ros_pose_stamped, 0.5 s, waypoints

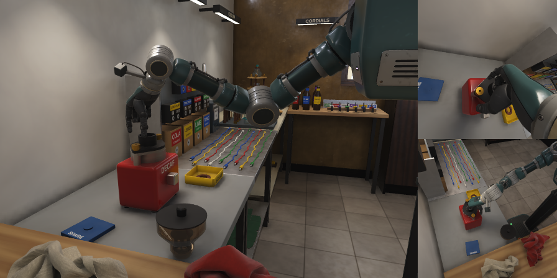R 670 -68 977, 2 9 -100, 85 -52 -3, 50, tips 14 3 125, 15 92 126, 6 45 71, -10 41 63, -22 40 57. Base. Camera 184 675 1167, 32 -92 -25, -94 -33 -1
pose: {position: {x: 0.6696, y: -0.0685, z: 0.9769}, orientation: {x: -0.871, y: -0.489, z: -0.032, w: 0.033}}
gripper: {position: 0.0501}
thumb: {thumb_x: 0.0142, thumb_y: 0.0034, thumb_z: 0.1247}
index: {index_x: 0.0149, index_y: 0.0924, index_z: 0.1259}
middle: {middle_x: 0.0063, middle_y: 0.0446, middle_z: 0.0712}
ring: {ring_x: -0.0102, ring_y: 0.0409, ring_z: 0.0627}
little: {little_x: -0.0220, little_y: 0.0400, little_z: 0.0568}
base: {forward: 0.0000, left: 0.0000, turn_left: 0.000}

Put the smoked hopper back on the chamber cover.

pose: {position: {x: 0.6364, y: -0.0641, z: 0.9819}, orientation: {x: -0.776, y: -0.614, z: -0.100, w: 0.106}}
gripper: {position: 0.0715}
thumb: {thumb_x: 0.0148, thumb_y: -0.0117, thumb_z: 0.1233}
index: {index_x: 0.0151, index_y: 0.1053, index_z: 0.1238}
middle: {middle_x: 0.0061, middle_y: 0.0439, middle_z: 0.0737}
ring: {ring_x: -0.0102, ring_y: 0.0405, ring_z: 0.0655}
little: {little_x: -0.0211, little_y: 0.0398, little_z: 0.0593}
base: {forward: 0.0001, left: 0.0000, turn_left: -0.001}
